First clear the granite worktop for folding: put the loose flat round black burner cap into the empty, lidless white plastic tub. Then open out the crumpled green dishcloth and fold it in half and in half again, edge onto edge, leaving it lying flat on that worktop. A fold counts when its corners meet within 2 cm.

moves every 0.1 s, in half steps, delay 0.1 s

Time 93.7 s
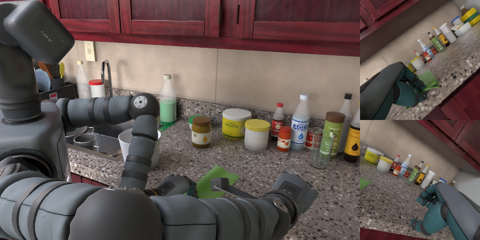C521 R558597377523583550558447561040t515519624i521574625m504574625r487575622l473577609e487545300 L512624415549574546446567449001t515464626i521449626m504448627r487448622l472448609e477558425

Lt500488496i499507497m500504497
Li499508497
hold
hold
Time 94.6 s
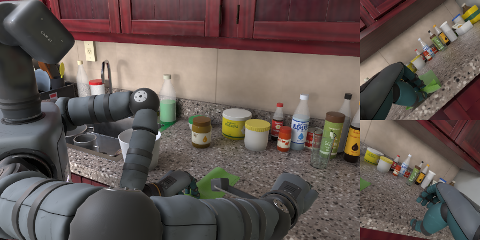C521 R558597377523583550558447561040t515519624i521574625m504574625r487575622l473577609e487544300 L512619416544578544444562445000t515463625i522449626m504448626r487453622l473452609e477554431

L508462514480494513500e491482563
L509462515481492515500e489480557
L508464517483492513500e486476547
L509466515481494512500
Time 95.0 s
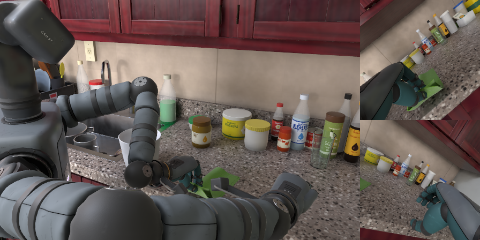C521 R558597377523583550558447561040t515519624i521574625m504574625r487575622l473577609e487545300 L514611419533588534442547433000t515463625i522449626m504448626r487453622l473452609e474549443

L513470520481494512500
L516474528483492513500
L520480532481492515500
L524484537481494515500
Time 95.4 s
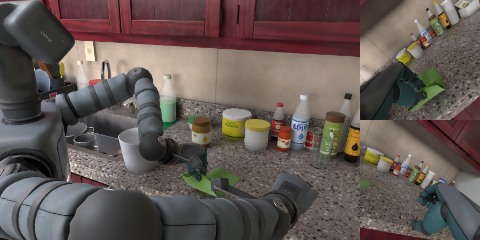C521 R558597377523583550558447561040t515519624i521574625m504574625r487575622l473577609e486545300 L518606424522595522442530425000t515464625i522449626m504448626r487453622l473452609e470545453

L524486537483494513500
L524486537481492512500
L525490539481492512500
L525496539483492513500
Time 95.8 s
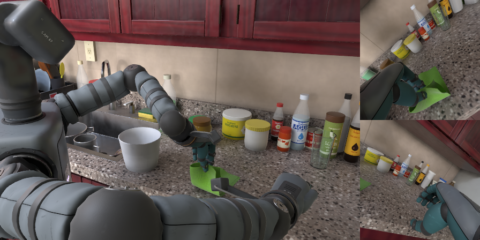C521 R558597377523583550558447561040t515519624i521574625m504574625r487575622l473577609e486545300 L524603431511599509444513418000t515464625i522449626m504448626r487453622l473452609e466546461

L526504540483494513500
L529512544481494512500
L530520545480492513500
L530526545483492513500
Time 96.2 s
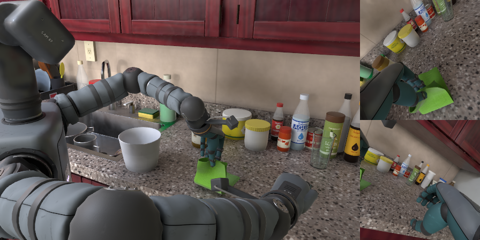C521 R558597377523583550558447561040t515519624i521574625m504574625r487575622l473577609e486545300 L531607441498600492449493414000t515464625i522449626m504448626r487453622l473452609e465550465

L529536544484494512500
L526546540486494511500
L520544532491496507500
L513534523494498505500
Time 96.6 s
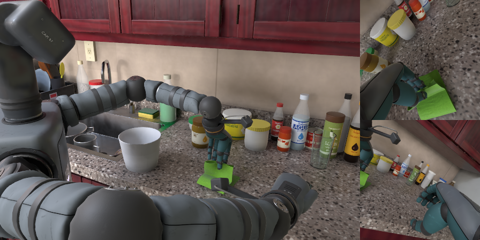C521 R558597377523583550558447561040t515519624i521574625m504574625r487575622l473577609e486545300 L536615448491598484453481414000t515464625i522449626m504448626r487453622l473452609e467557465

L505518514
hold
L497500500
hold
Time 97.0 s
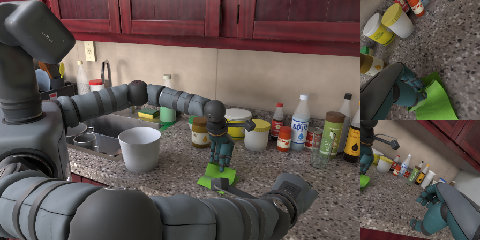C521 R558597377523583550558447561040t515519624i521574625m504574625r487575622l473577609e486545300 L537617450490598482453480414000t515464625i522449626m504448626r487453622l473452609e467558464

hold
L499504506497502500500
L503506510494506499500
L507508515493508501500
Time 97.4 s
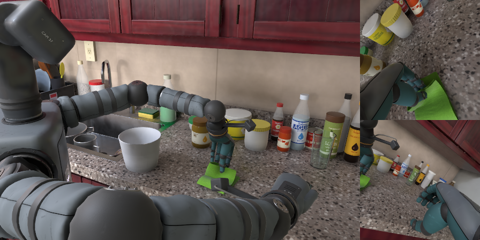C521 R558597377523583550558447561040t515519624i521574625m504574625r487575622l473577609e486545300 L538618451490598481451478415000t515464625i522449626m504448626r487453622l473452609e467559465

L508510514493510501500
L508510514493510501500
L508510514493510501500
L507510512491510502500
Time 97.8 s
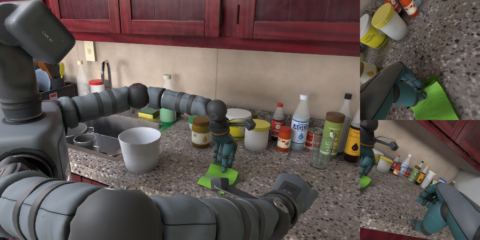C521 R558597377523583550558447561040t515519624i521574625m504574625r487575622l473577609e486545300 L541621453487596476445473421000t515463625i522449626m504448626r487453622l473452609e467562465

L507508512491510502500
L507508512493510501500
L506508511496508501500l500499500
L505502509497504500500t500492498i499504499m500502499r500497500l499497500
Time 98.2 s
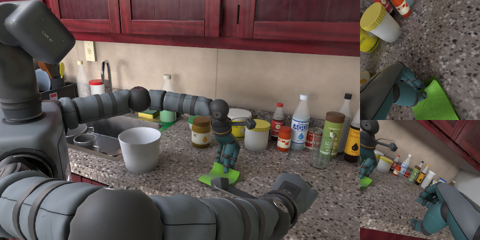C521 R558597377523583550558447561040t515519624i521574625m504574625r487575622l473577609e486545300 L543623456484595472440468427000t515463625i522449626m504448626r487453622l473451609e468564464

L503498510t500495498i499501499m500500499r500495500l500495500
L503498510t500503499i499492499m500493499r500489500l499488500
L502498509t500497499i500496500m501498499r500494500l500495500
L502498509t500503500i500492499m501493500r500492500l500493500
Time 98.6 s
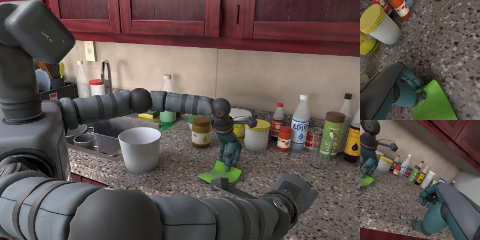C521 R558597377523583550558447561040t515519624i521574625m504574625r487575622l473577609e486545300 L545622458484594471440467427005t515463624i521443626m504444625r487444622l472442609e469564463

L502496509t500508500i500490500m500491500r500490500l500493500
Lt500513500i500488500m500487500r500490499l500488500
Lr500491500l500489500
Lr500494500
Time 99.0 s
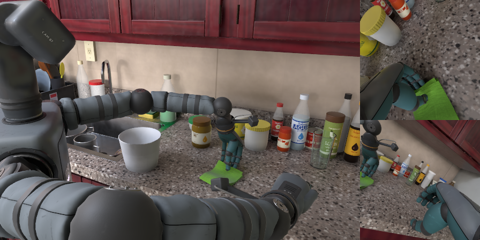C521 R558597377523583550558447561040t515519624i521574625m504574625r487575622l473577609e486545300 L545622459484594471440467427027t515474625i521432626m504432625r487434621l472431609e470565462

Lt500502500
L496500501
hold
hold
